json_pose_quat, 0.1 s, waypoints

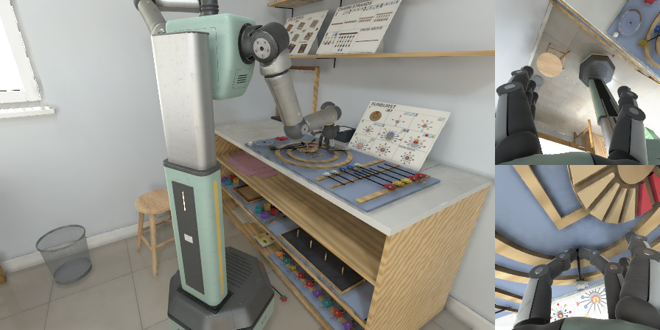R 592 -339 835, 21 -7 -98, 75 65 12, 0, tips 0 -9 145, 23 78 145, 0 8 146, -23 77 145. L 410 330 1265, 0 0 -100, 0 -100 0, 126, tips 0 76 145, 23 -74 147, 0 -74 147, -23 -74 147. Base. Camera -782 -694 1308, 77 50 -38, 54 -84 -2
{"right": {"position": [0.592, -0.339, 0.835], "rotation": [0.110, 0.421, 0.900, 0.014], "gripper": 0.000, "thumb": [0.000, -0.009, 0.145], "index": [0.023, 0.078, 0.145], "middle": [0.000, 0.008, 0.146], "ring": [-0.023, 0.077, 0.145]}, "left": {"position": [0.410, 0.330, 1.265], "rotation": [0.000, -1.000, 0.000, 0.001], "gripper": 0.126, "thumb": [0.000, 0.076, 0.145], "index": [0.023, -0.074, 0.147], "middle": [0.000, -0.074, 0.147], "ring": [-0.023, -0.074, 0.147]}, "base": [0.000, 0.000, 0.000]}

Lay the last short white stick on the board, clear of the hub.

{"right": {"position": [0.592, -0.340, 0.834], "thumb": [0.000, -0.003, 0.142], "index": [0.023, 0.079, 0.145], "middle": [0.000, -0.002, 0.142], "ring": [-0.023, 0.078, 0.145]}, "left": {"rotation": [0.000, -1.000, -0.001, 0.000]}}
